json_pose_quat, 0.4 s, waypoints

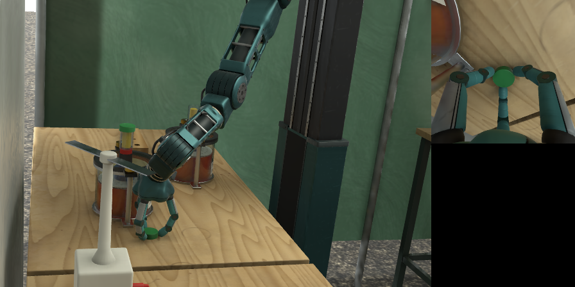R 462 219 16, 2 -4 -100, -22 97 -4, 40, tips 0 -27 152, 25 15 152, -25 14 152. Base. Camera 920 1530 660, -41 -87 -28, -91 40 9
{"arm": {"position": [0.462, 0.219, 0.016], "rotation": [0.005, -0.111, 0.994, -0.021], "gripper": 0.040, "thumb": [0.000, -0.027, 0.152], "index": [0.025, 0.015, 0.152], "middle": [-0.025, 0.014, 0.152]}, "base": [0.000, 0.000, 0.000]}

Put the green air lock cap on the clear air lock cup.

{"arm": {"position": [0.460, 0.222, 0.024], "rotation": [0.006, -0.111, 0.994, -0.022], "gripper": 0.020, "thumb": [0.000, 0.003, 0.137], "index": [-0.010, -0.005, 0.129], "middle": [0.011, -0.006, 0.128]}}
